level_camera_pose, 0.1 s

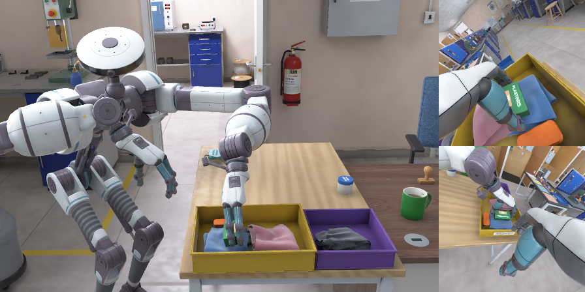R -209 572 1142, 6 99 9, 85 0 -53, 100, tips 21 -2 153, 30 118 155, 6 119 155. L 23 699 1087, 6 99 -13, 2 12 99, 107, tips 22 6 153, 30 -121 154, 6 -121 154. Base. Camera 757, -1 37 93, 100 3 0
R448643535506599509585500447100t500500500i500500500m500500500 L506675522506599487502512599107t500500500i500500500m500500500 B500500500

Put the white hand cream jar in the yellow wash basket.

R448643535506599509585500447101t500499500 L506673522t500501500
